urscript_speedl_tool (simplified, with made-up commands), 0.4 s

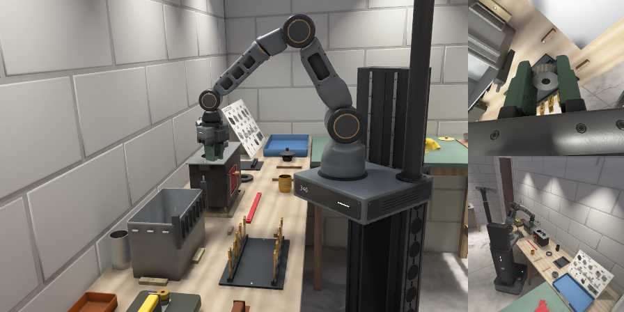R -80 346 1307, 0 100 -1, 76 0 65, 24. Base. Camera 594, -1 26 97, 100 4 0

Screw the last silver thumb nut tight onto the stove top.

speedl(in_tool([0.137, 0.020, -0.001, -0.01, 0.00, -0.37]), a=5)
rq_move(221)
set_base([0.000, 0.000, 0.000])
